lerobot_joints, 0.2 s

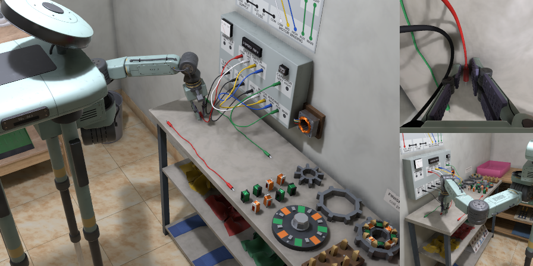R joints -73 87 82 113 -86 -87 -113, 709 120 25, 19 -6 -98, -94 27 -21, 19. Torso joints 606. Base. Camera -186 -1264 1223, 42 66 -62, 85 -53 1
{"j1.pos": -73.2, "j2.pos": 87.5, "j3.pos": 82.1, "j4.pos": 112.7, "j5.pos": -86.5, "j6.pos": -87.2, "j7.pos": -113.2, "grip.pos": 16, "t1.pos": 606.3, "forward.pos": 0.0, "left.pos": 0.0, "turn_left.pos": 0.0}

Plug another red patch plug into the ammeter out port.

{"j1.pos": -73.0, "j2.pos": 87.0, "j3.pos": 82.6, "j4.pos": 112.4, "j5.pos": -85.8, "j6.pos": -86.8, "j7.pos": -113.2, "grip.pos": 16, "t1.pos": 606.4, "forward.pos": 0.0, "left.pos": 0.0, "turn_left.pos": 0.0}
